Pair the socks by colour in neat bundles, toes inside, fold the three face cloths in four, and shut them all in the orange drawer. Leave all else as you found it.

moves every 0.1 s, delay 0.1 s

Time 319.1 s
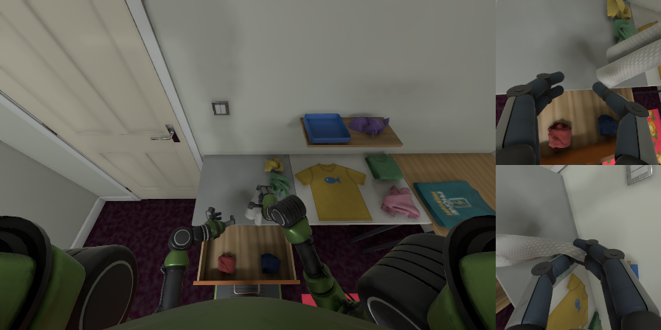C555 R511656333476549584515416553000t500501643i512501646m488497644e562655229 L472692313528573563596479481042t500530645i512471647m488471647e447643197 E500555

R495484529504494502500 L511506511514514506500
R494484529505494502500 L511506511514514506500
R495485528505494501500 L510506510514514506500
R495485526504494501500 L509506509513513505500
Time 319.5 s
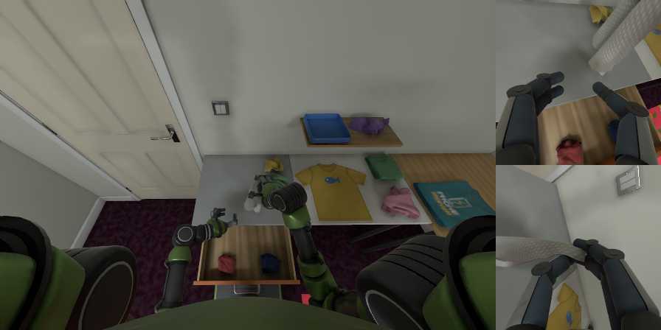C555 R509651342469544584513414550000t500501643i512501646m488497644e557656238 L476693317534564569593490464042t500530645i512471647m488471647e445645201 E500555

R496487521503495501500 L508504507510510504500
R497490517 L506503505507507503500
R498493510502498501500 L504501503504504502500
hold
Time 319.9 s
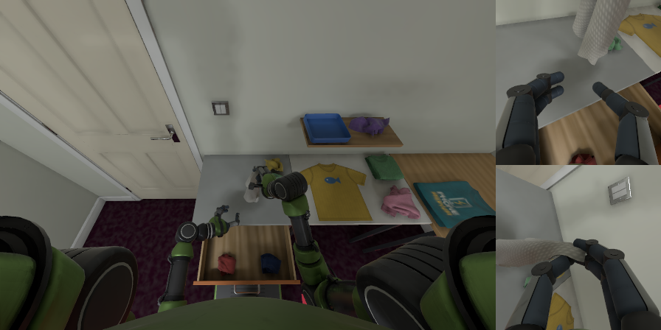C555 R508647349465541584512413548000t500501643i512501646m488497644e555657243 L478695319539558571589498454042t500530645i512471647m488471647e445647203 E500555

hold
hold
L500500499
hold
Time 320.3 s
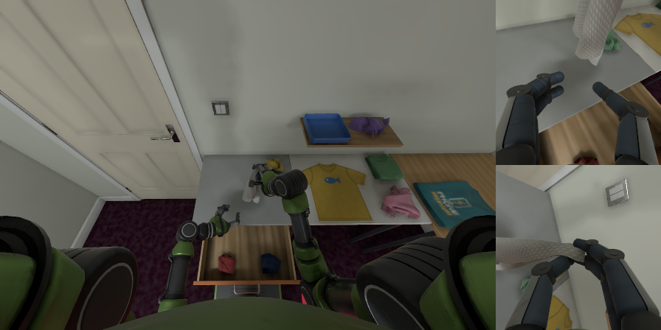C555 R507647350464540584512413547000t500501643i512501646m488497644e554657244 L479695320540557572588499452042t500530645i512471647m488471647e445647204 E500555

L500500500
hold
hold
hold
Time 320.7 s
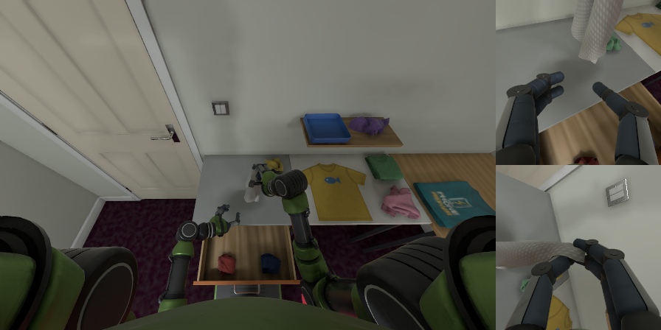C555 R507647350464540584512412547000t500501643i512501646m488497644e554657244 L479695320540557572588499452042t500530645i512471647m488471647e444647204 E500555

hold
hold
hold
hold
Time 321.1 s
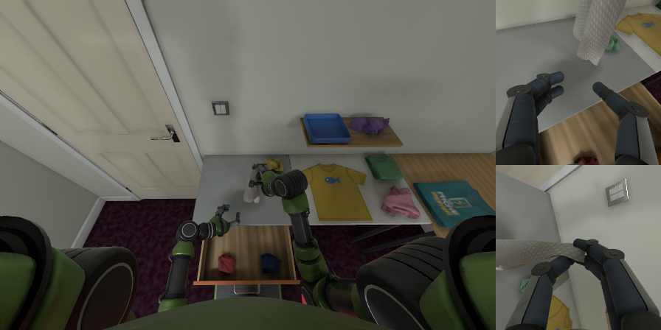C555 R507647350464540584512412547000t500501643i512501646m488497644e554657244 L479695320540557572588499452042t500530645i512471647m488471647e444647204 E500555

hold
hold
hold
hold
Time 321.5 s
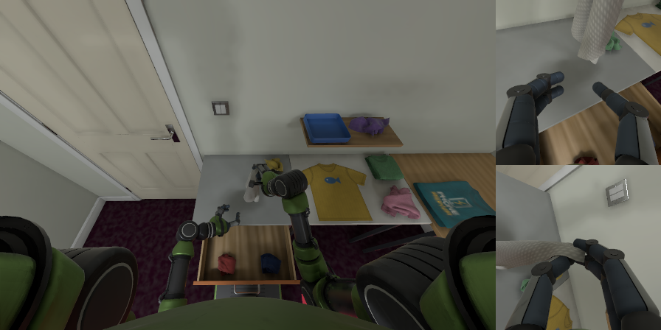C555 R507647350464540584512412547000t500501643i512501646m488497644e554657244 L479695320540557572588499452042t500530645i512471647m488471647e444647204 E500555

hold
hold
hold
hold
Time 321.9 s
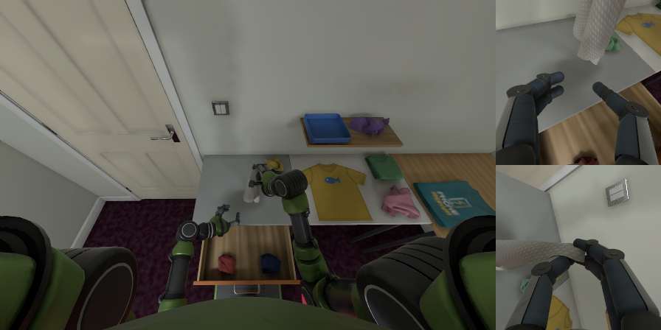C555 R507647350464540584512412547000t500501643i512501646m488497644e554657244 L479695320540558572588499452042t500530645i512471647m488471647e444647204 E500555

hold
hold
hold
hold
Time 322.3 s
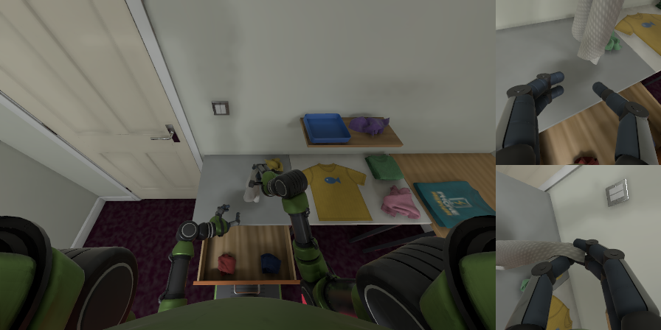C555 R507647350464540584512412547000t500501643i512501646m488497644e554657244 L479695320540558572588499452042t500530645i512471647m488471647e444647204 E500555

hold
hold
hold
hold
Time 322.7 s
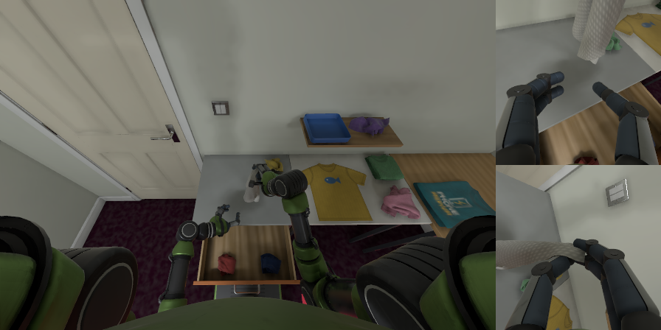C555 R507647350464540584512412547000t500501643i512501646m488497644e554657244 L479695320540558572588499452042t500530645i512471647m488471647e444647204 E500555

hold
hold
hold
hold
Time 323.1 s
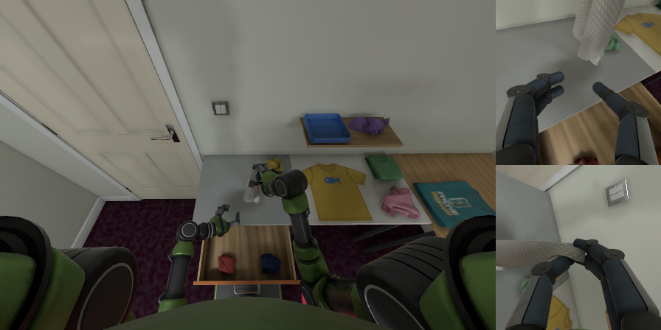C555 R507647350464540584512412547000t500501643i512501646m488497644e554657244 L479695320540558572588499452042t500530645i512471647m488471647e444647204 E500555

hold
hold
hold
hold
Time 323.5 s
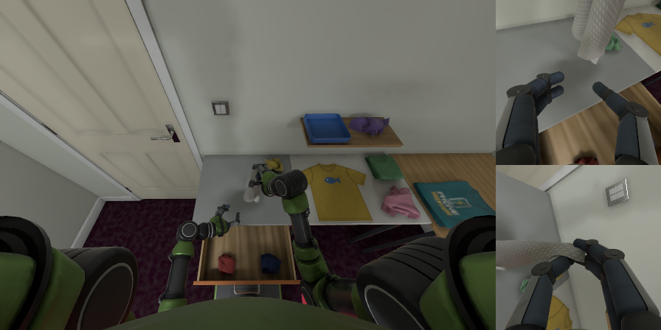C555 R507647350464540584512412547000t500501643i512501646m488497644e554657244 L479695320540558572588499452042t500530645i512471647m488471647e444647204 E500555

R500500499498502501500
R499500499497504503500
R499500500494508506500
R498499500491511508500
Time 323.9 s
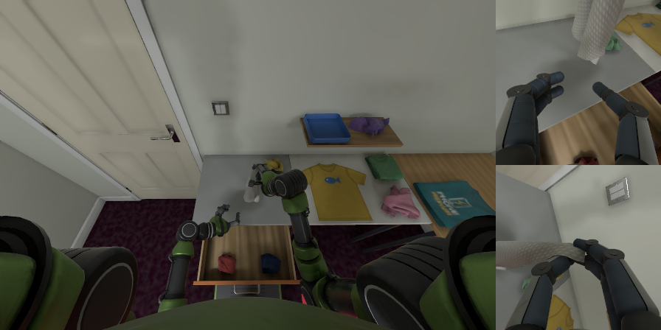C555 R507647350465541584515414548000t500501643i512501646m488497644e554657245 L479695320540558572588499452042t500530645i512471647m488471647e444647204 E500555

R498499500489514510500
R498499500488515512500
R498499500487516513500
R498499500487516513500
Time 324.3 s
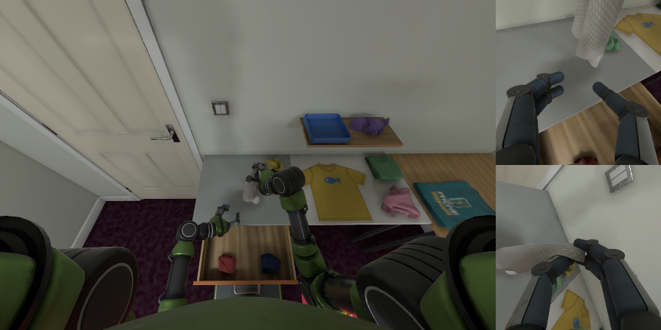C555 R507647350473548583532423555000t500501643i512502646m488497644e552657249 L479695320540558572588499452042t500530645i512471647m488471647e444647204 E500555

R498498500487516513500
R498499499487516512500
R498499500487516512500
R498499500487516512500
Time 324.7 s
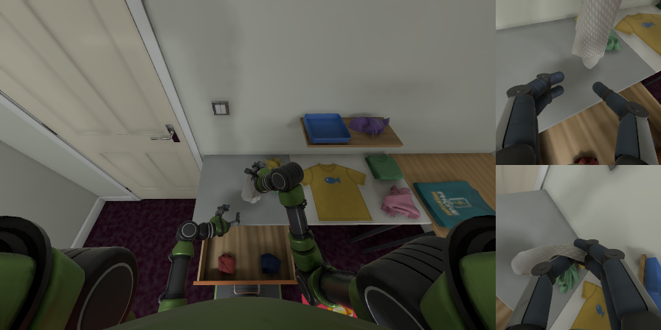C555 R506647351481557580552437557000t500501643i512502646m488497644e551657253 L479695320540558572588499452042t500530645i512471647m488471647e445647204 E500555

R499499500487517513500
R499499500488517513500
R499499500489518513500
R499499500490518513500
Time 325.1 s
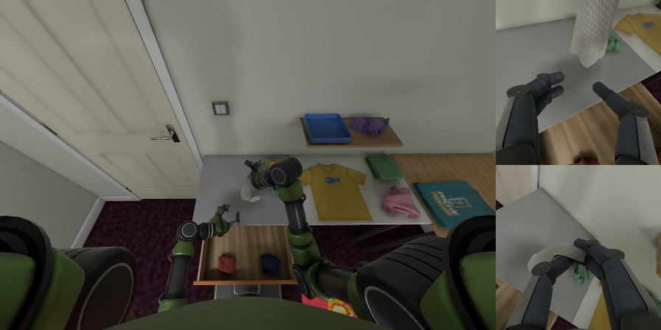C555 R506647351486565575569452555000t500501643i512502647m488497644e550656256 L479695320540558572588499452042t500530645i512471647m488471647e445647204 E500555

R499498500490518513500
R499498500490518513500
R499499500490518512500
R499499500491518512500
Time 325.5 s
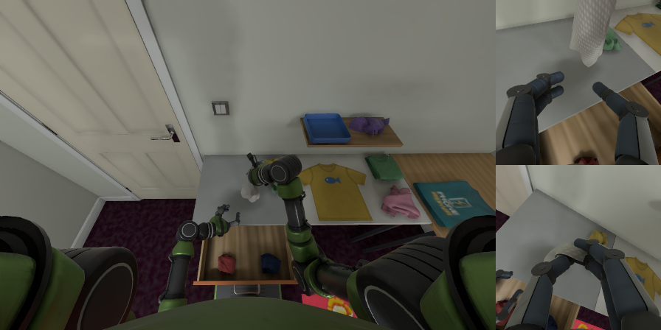C555 R506647351491572569584469544000t500501643i512502647m488497644e549656258 L479695320540558572588499452042t500530645i512471647m488471647e445647204 E500555

R499499500491518512500
R499499500491518513500
R499499500490518513500
R499498500490519513500
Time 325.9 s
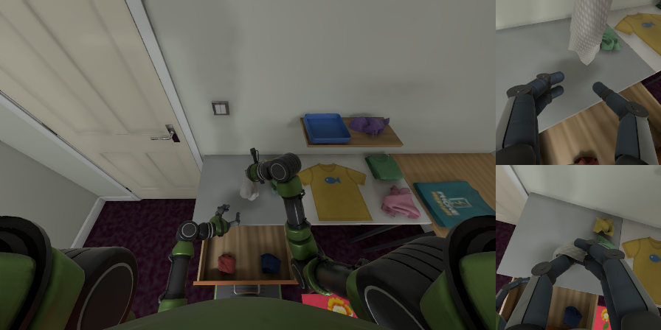C555 R505647351494579562596487525000t500501643i512503647m488497644e548656259 L479695320540558572588499452042t500530645i512471647m488471647e445647204 E500555

R499498500492519512500
R499499500493520512500
R499499499494520511500
R500499499495521511500
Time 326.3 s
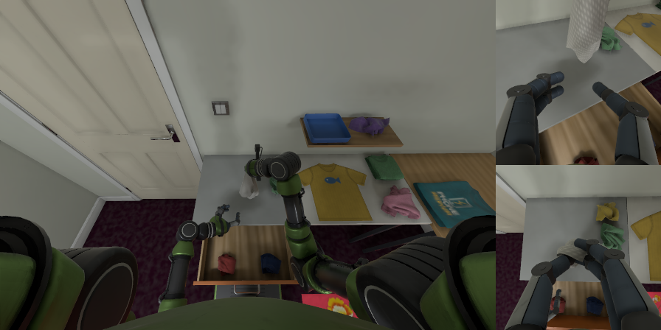C555 R505647351496584555600502504000t500501643i512503647m488497644e548656260 L479695320540558572588499452042t500530645i512471647m488471647e445647204 E500555

R500499499496521511500
R500499500496521511500
R499499500496521511500
R499499500495521510500
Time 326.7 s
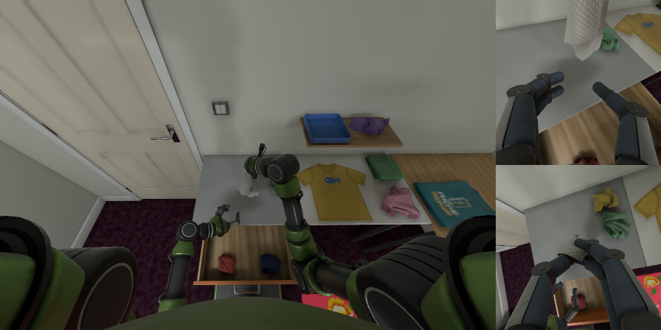C555 R505647351498586551597514481000t500501643i512503647m488497644e548656258 L479695320540558572588499452042t500530645i512471647m488471647e445647204 E500555

R499499499495522510500
R500499499495521510500
R500499499496521510500
R500499500496519510500
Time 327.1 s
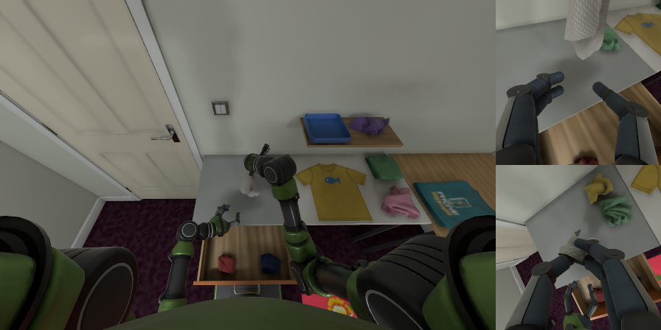C555 R505647351500589546589521460000t500501643i512503647m488497644e548656258 L479695320540558572588499452042t500530645i512471647m488471647e445647204 E500555

R500499500497516508500
R500499499498511506500
R500500499499507503500
hold
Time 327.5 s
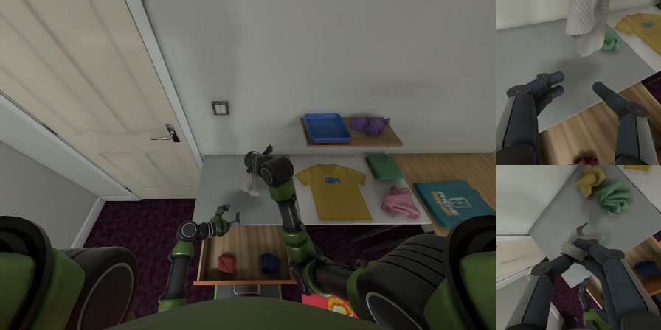C555 R505647352499590543578527443000t500501643i512503647m488497644e548656258 L479695320540558572588499452042t500530645i512471647m488471647e445647204 E500555

hold
hold
R500499499
hold
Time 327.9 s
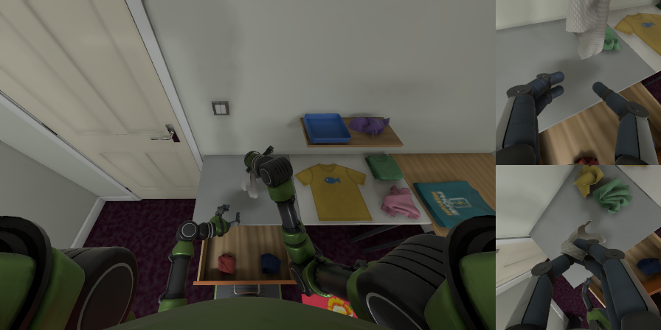C555 R505647352500591542575528441000t500501643i512503647m488497644e548656258 L479695320540558572588499452042t500530645i512471647m488471647e445647204 E500555

hold
hold
R501499498
hold
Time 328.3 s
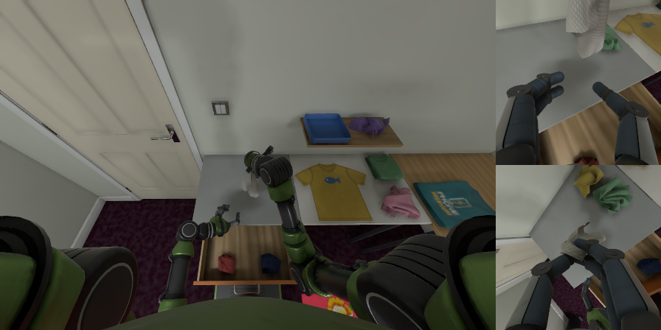C555 R505647352500591542575528441000t500501643i512503647m488497644e548656258 L479695320540558572588499452042t500530645i512471647m488471647e445647204 E500555

R501499498
hold
hold
hold
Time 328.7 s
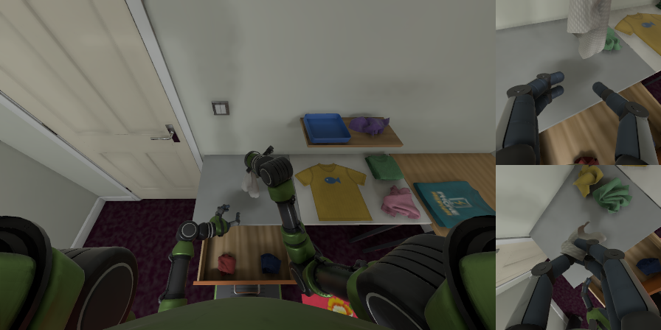C555 R505647351500591542575528441000t500501643i512503647m488497644e548656258 L479695320540558572588499452042t500530645i512471647m488471647e445647204 E500555

hold
hold
hold
hold
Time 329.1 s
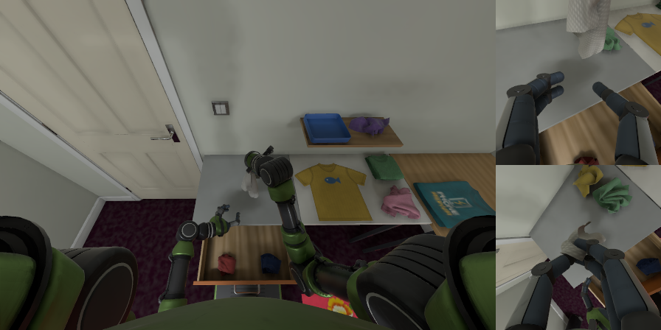C555 R505647351500591542575528441000t500501643i512503647m488497644e548656258 L479695320540558572588499452042t500530645i512471647m488471647e445647204 E500555

hold
hold
R500499499500498499500
R500499499501495498500
R500499499502490495500
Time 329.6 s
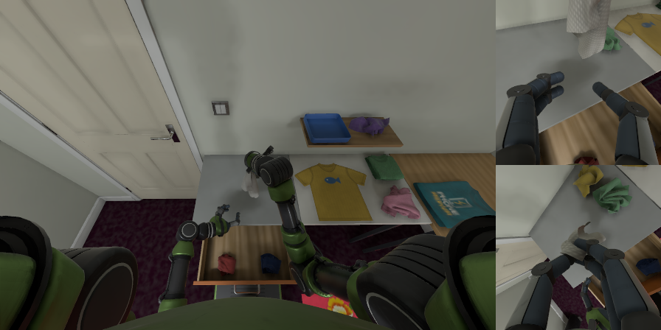C555 R505646351500591542577527442000t500501643i512503647m488497644e548656258 L479695320540558572588499452042t500530645i512471647m488471647e445647204 E500555

R501500499504486493500
R501500498505482491500
R501500498505481490500
R501499498505480490500
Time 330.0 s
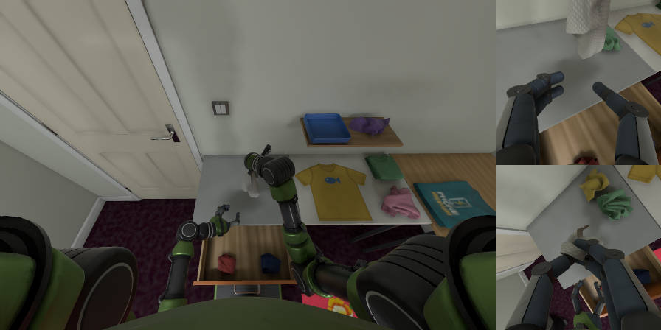C555 R505647351500588547588522458000t500501643i512502646m488497644e548656258 L479695320540558572588499452042t500530645i512471647m488471647e445647204 E500555

R500499498505480490500
R500499499505479489500
R500500499505479489500
R501500499505479489500
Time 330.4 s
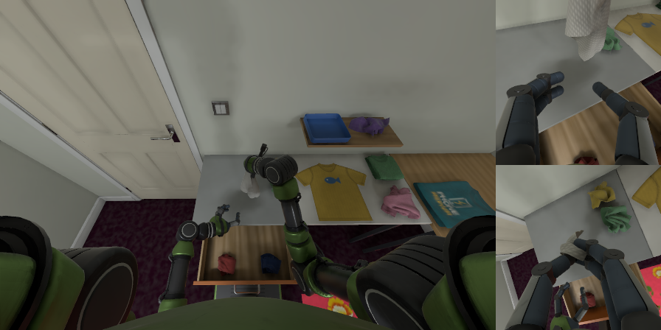C555 R505646351499586551597513480000t500501642i512502646m488497644e548656258 L479695320540558572588499452042t500530645i512471647m488471647e445647204 E500555

R501500499506479490500
R501500498506479490500
R501500498505480490500
R501499498505480489500
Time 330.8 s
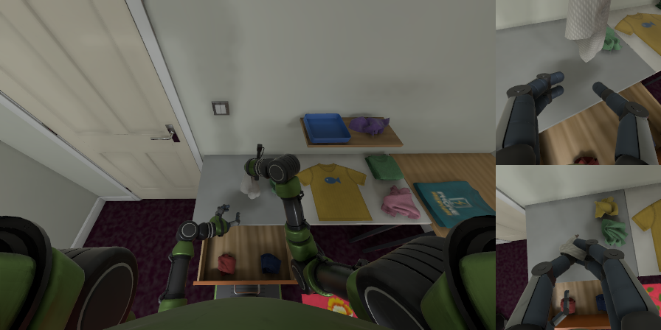C555 R505647351497583556600503501000t500501642i512502646m488497644e549656258 L479695320540558572588499452042t500530645i512471647m488471647e445647204 E500555

R501499499505480489500
R501499499506480489500
R501500499506480489500
R501500498507481489500
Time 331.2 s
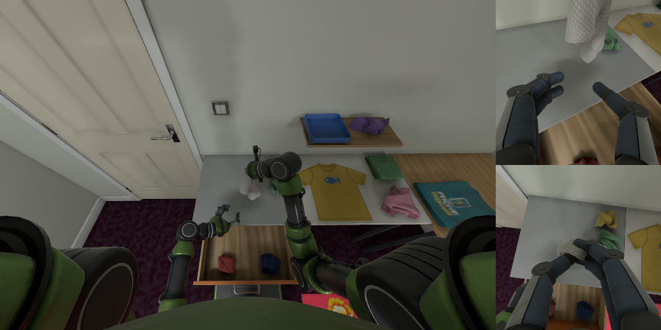C555 R505647351494580560597490523000t500502642i512501646m488497644e548656260 L479695320540558572588499452042t500530645i512471647m488471647e445647204 E500555

R501500498509482488500
R501500498510482488500
R500500498511483488500
R501500498511483488500
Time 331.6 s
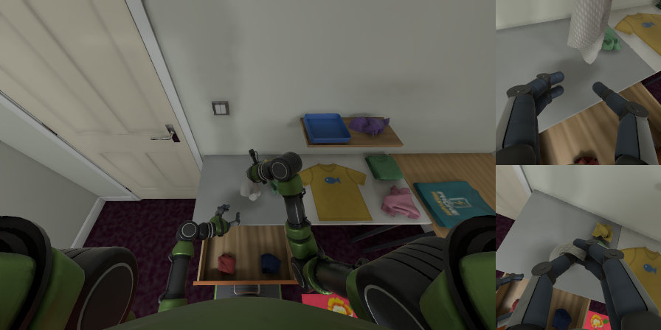C555 R505647351491574567586472542000t500502642i512501646m488497644e549656259 L479695320540558572588499452042t500530645i512471647m488471647e445647204 E500555

R501500498511483488500
R501500498511483487500
R501500498511483487500
R501500498511483488500
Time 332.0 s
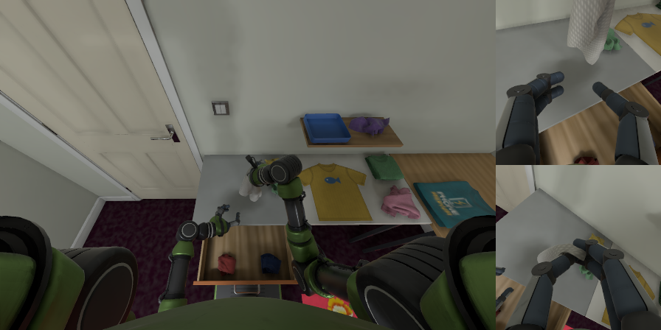C555 R506647351487566574572455553000t500501642i512501646m488497644e549656257 L479695320540558572588499452042t500530645i512471647m488471647e445647204 E500555

R501500499512483488500
R502500499512483488500
R502500498511483488500
R502500498511483488500
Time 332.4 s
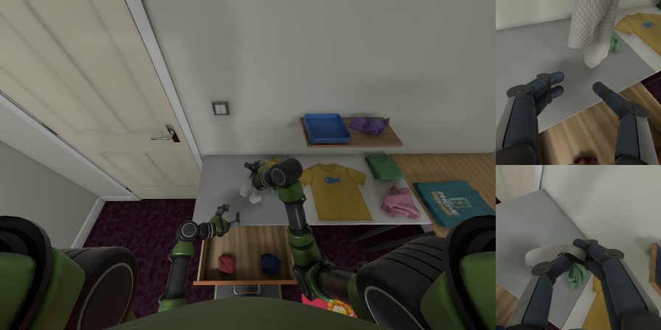C555 R506647351481559579554439558000t500501642i512501646m488497644e550657254 L479695320540558572588499452042t500530645i512471647m488471647e445647204 E500555

R501500499511483488500
R501500499511483488500
R501500499511484487500
R502500499511484487500
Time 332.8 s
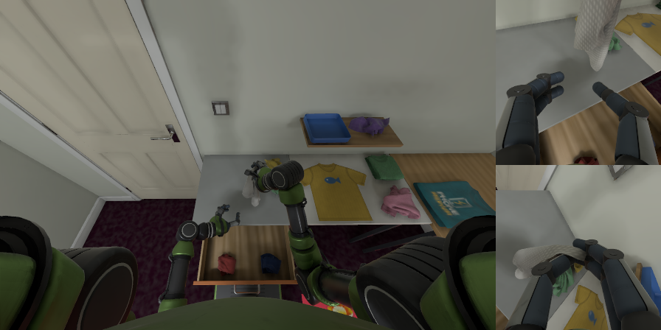C555 R506647351474552581536428559000t500501642i512501646m488497644e551657253 L479695320540558572588499452042t500530645i512471647m488471647e445647204 E500555

R502500499510483486500
R502500499510483486500
R502500499510483486500
R501500500510484486500
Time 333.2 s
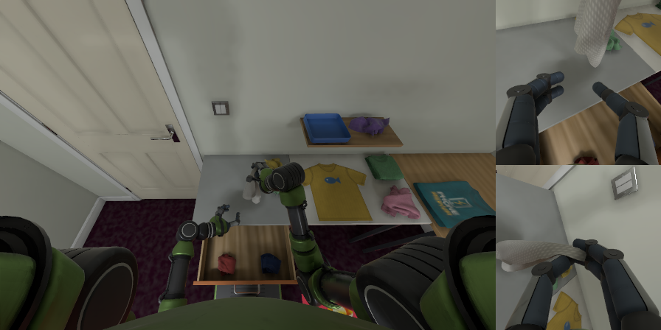C555 R506647351465547581511416553000t500501642i512501646m488497644e552657251 L479695320540558572588499452042t500530645i512471647m488471647e445647204 E500555

R501500500509484486500
R501500500509484486500
R502500499509483486500
R502500499510483486500
